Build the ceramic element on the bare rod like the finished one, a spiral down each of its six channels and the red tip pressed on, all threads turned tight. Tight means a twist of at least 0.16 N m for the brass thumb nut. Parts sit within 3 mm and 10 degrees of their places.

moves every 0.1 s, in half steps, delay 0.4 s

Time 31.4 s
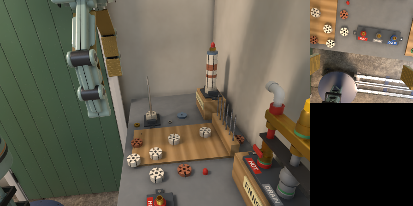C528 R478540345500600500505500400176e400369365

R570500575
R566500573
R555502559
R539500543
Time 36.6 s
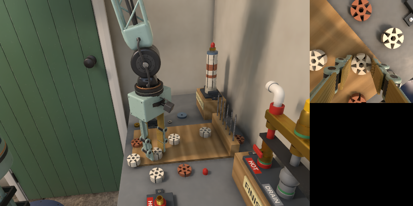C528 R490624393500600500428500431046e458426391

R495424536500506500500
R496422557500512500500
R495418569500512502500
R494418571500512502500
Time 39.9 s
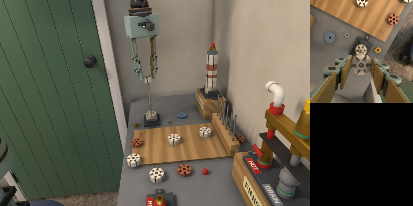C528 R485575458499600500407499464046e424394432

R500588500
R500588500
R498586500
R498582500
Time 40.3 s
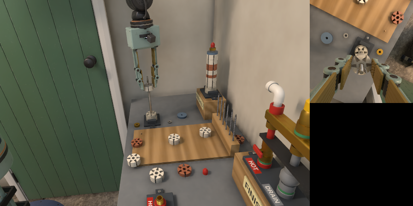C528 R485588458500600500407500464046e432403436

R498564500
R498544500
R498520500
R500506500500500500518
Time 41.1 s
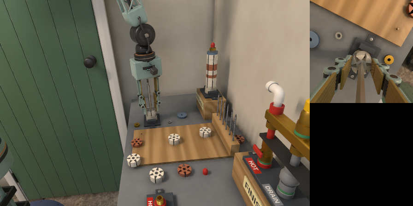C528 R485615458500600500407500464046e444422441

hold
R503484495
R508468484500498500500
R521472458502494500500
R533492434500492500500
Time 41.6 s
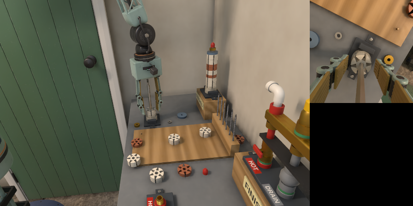C528 R485615458500600500407500464064e444422441

R544504416500490502500
R547504411500490500500
R550506408500490500500
R546506407498490500500
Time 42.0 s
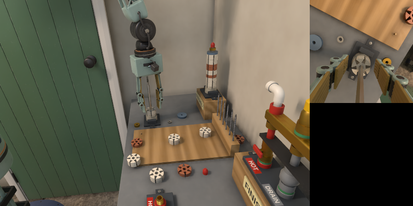C528 R488611452500600501408501461065e445418433

R546502407497488497500
R545500412497488497500
R539500427499492498500
R528500447498496500500
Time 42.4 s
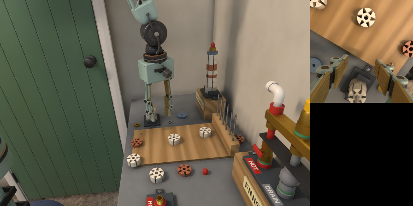C528 R498612432499600501411500454065e451421417

R515500473
R504500493497498497500
hold
hold
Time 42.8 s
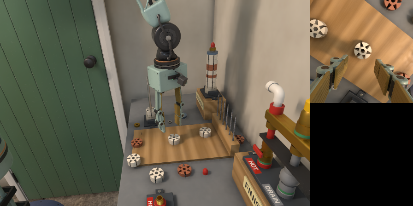C528 R507612414499600502415500448065e455423405

R501520502
R501538502
R500548500
R498544500500498500500
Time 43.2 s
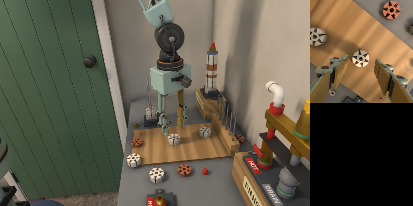C528 R508612412500600501415500447065e454423405

R500534500
R502526500
hold
R500504500
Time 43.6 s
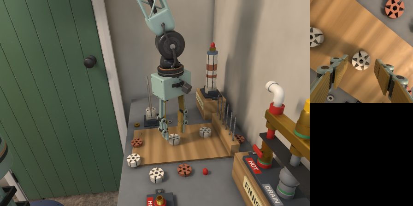C528 R508621412500600500416500446065e459430406

hold
R500500500500500500478
hold
hold
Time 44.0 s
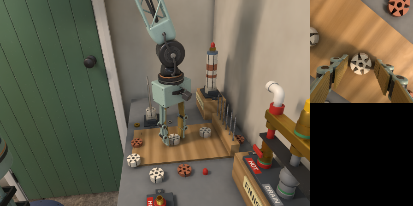C528 R509625413500600500416500446065e460433406

hold
hold
hold
hold
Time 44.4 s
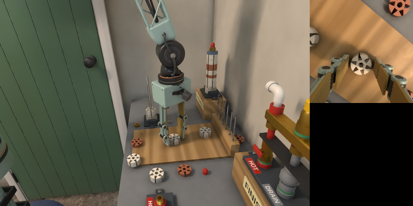C528 R509625413500600500416500446049e460433406

hold
R497472503
R494442509
R485416525500496500500
R479410542500494502500
R475406551500492502500
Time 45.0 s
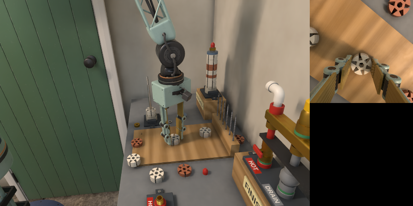C528 R508621413500600500416500446046e459431406

R474406553500492502500
R474406553499492504500
R472406553501492504500
R475406551501492502500
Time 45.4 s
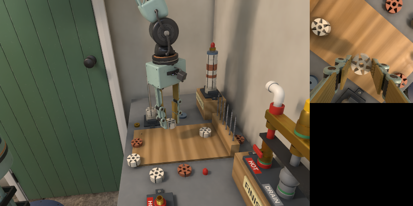C528 R504603421501600500418501443046e448415411

R474408553501492502500
R471410557501492504500
R470418562501492504500
R463440573501492502500
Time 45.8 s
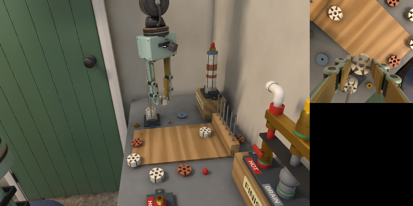C528 R498583432502600500422501438046e434399416

R458466584501492502500
R462492575501492502500
R472508555501494502500
R486510530
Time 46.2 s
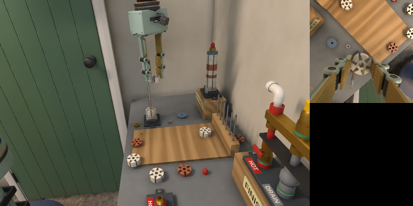C528 R490565448501600500426501433046e421388422

hold
hold
hold
R500512500
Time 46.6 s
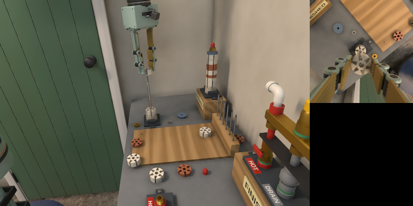C528 R485565459500600499428500430046e418388430

R498522500500498500500
R500530502
R500532500
R500540500
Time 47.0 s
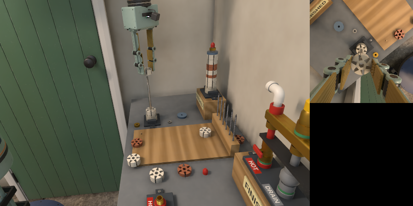C528 R485566458500600500428500430046e419388430

R500544500
R500540500
R500536500
R500548500
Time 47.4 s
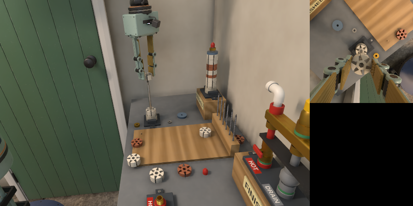C528 R485575459499600500429500430046e423393432

R500566500
R500578500
R500582500
R500580500
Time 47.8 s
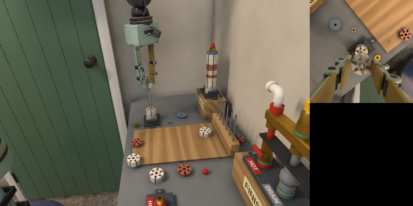C528 R485585459500600501429500430046e428399434

R500576500
R500558500
R500540500
R498518500
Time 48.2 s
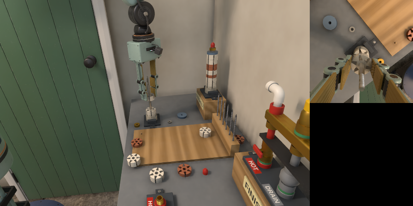C528 R485603459499600500429500430046e437411438

R500504500500500498518
hold
hold
hold
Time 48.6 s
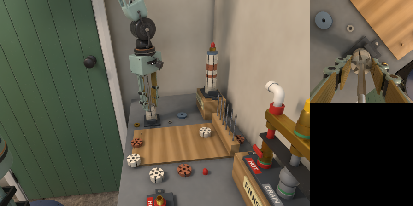C528 R485611459500600501429500430046e442418440

hold
hold
hold
hold
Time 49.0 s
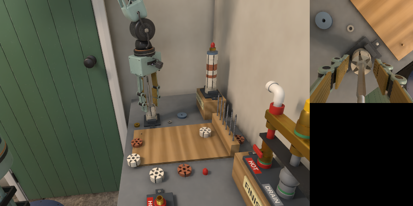C528 R485611459500600500429500430065e442418440

R503480497
R508460492
R519460476
R527478457
R514496437500502502500
R491506423
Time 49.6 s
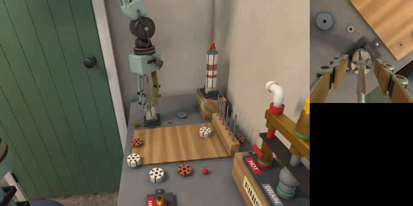C528 R486606458500600501429500430065e440415438

R471518418498504500500
R457524417498506500500
R453524418498506500500
R453522416498504500500
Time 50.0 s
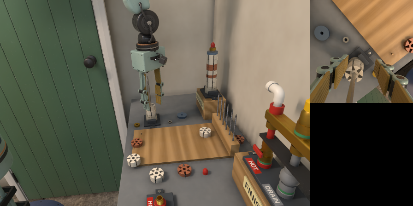C528 R487605443499600501428500431065e442412429

R455522418498504501500
R458522423498504501500
R466518438498504501500
R476512457
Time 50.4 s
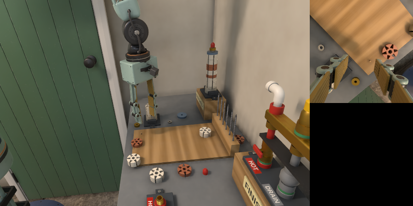C528 R478609427501600501426501433065e445412418

R487506478498502501500
hold
hold
hold
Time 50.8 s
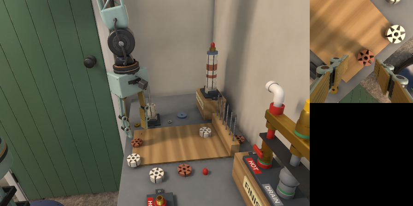C528 R470613412501600501424501435065e447413408

R500520500
R502538500
R501548502
R500544502
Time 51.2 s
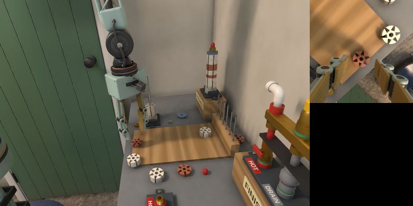C528 R470614412500600500423500436065e447413408

R500534500
R500524500
R500512500
R500504500
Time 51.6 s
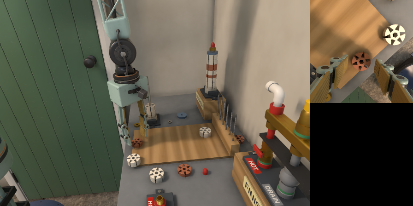C528 R470623412500600500423500436065e453421409

hold
R500498500500498500478
hold
hold
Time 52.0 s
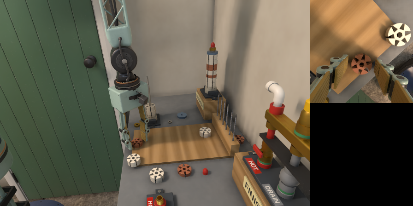C528 R471626412500600500424500436065e455425410

hold
hold
hold
hold
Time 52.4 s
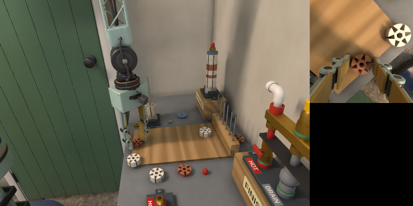C528 R471626412500600500424500435047e455424410

hold
R501474502500502500500
R502444509500504500500
R506418526500510500500
R512410542500516500500
R516406550500518502500
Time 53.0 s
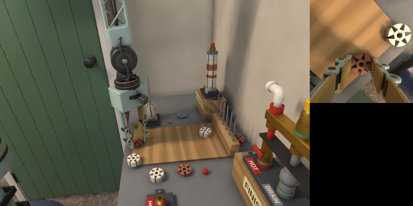C528 R471624412500600500424500435046e454423410

R518406552501520502500
R516408551501520502500
R518406552502520500500
R516406551502520500500
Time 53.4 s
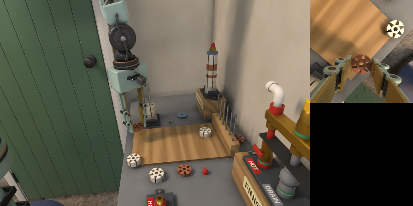C528 R473605420501600499417501444046e441406414

R518408552501520502500
R519410556501520502500
R521418563501522502500
R524442576500524500500
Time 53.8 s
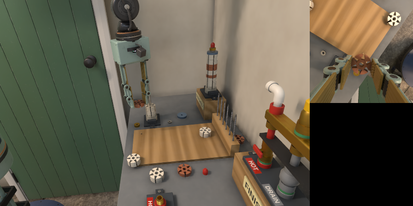C528 R477581433501600500409500459046e427393418

R529468588500522500500
R525494579502518500500
R518510558502514499500
R511510532
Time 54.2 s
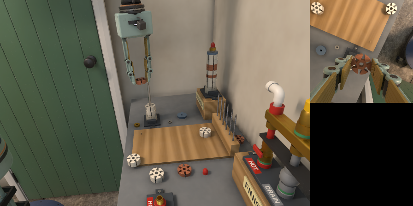C528 R481566445500600499404500474046e417385423

hold
hold
R500502498502500500500
R500502500
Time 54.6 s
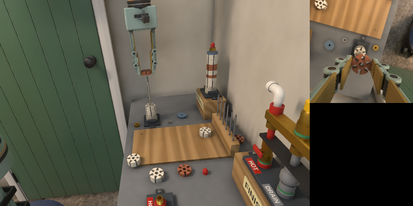C528 R485566458500600498401499484046e419389431

R500502500
R500510502
R500522502
R500532500
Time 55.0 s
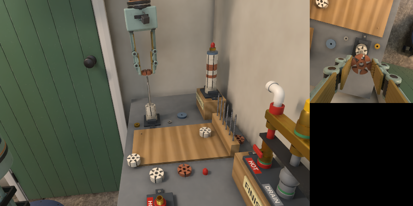C528 R485567458500600500401500484046e419389430

R500536500
R502542500
R500546500
R500542500
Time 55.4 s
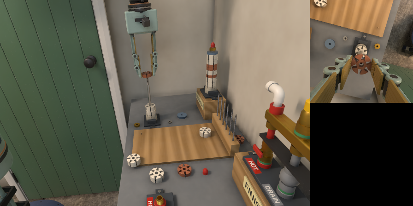C528 R485572458499600500401499484046e421391431

R500542500
R500558500
R500576500
R500586500
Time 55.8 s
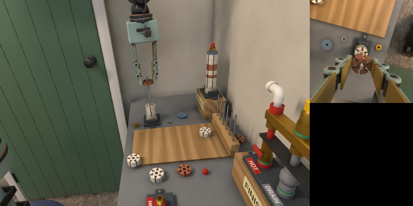C528 R485581458499600500401499484046e426397433

R500582500
R500564500
R500542500
R500518500
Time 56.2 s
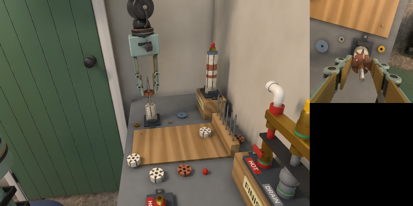C528 R485596459499600499401499484046e435407437

R500506500500500498518
hold
hold
hold
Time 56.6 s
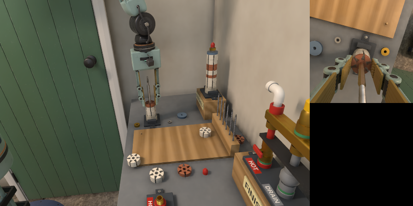C528 R485606459500600500401500484046e439415439

hold
hold
R501476494
R503456482
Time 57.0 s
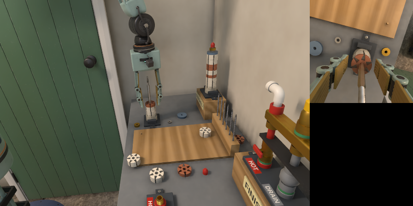C528 R485607459500600500401500484064e440415439

R507458450500498500500
R510480420500496502500
R511502400501492502500
R508512395500490500500
R505522392498488500500
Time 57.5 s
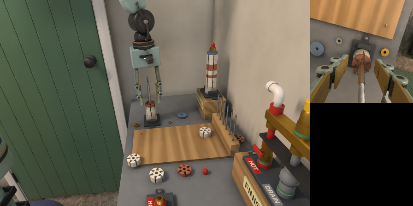C528 R485600456501600500401501483064e437409434

R504522394498486500500
R505522392498486500500
R505522392498488500500
R505524392498488501500
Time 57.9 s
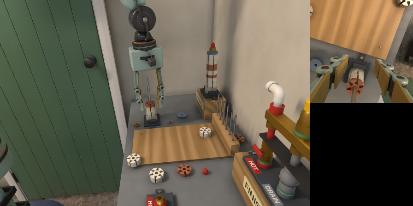C528 R488602431500600501403500476064e442409418

R505524392496488501500
R504522394496488499500
R504522394496486499500
R507522392496486499500
